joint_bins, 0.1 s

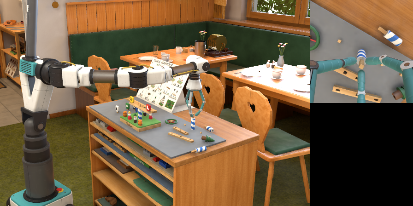R joints 98 58 -83 42 -95 94 -94, 644 -587 860, 0 0 -100, -21 -98 0, 21, tips 0 -18 199, 14 8 199, -15 8 199. Torso joints 242. Base. Camera -987 -1862 1628, 68 66 -32, 69 -72 0

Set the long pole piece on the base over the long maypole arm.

128 128 128 128 128 128 128 35 128 128 128 128 127 128 128 128 128 128 128 128 128
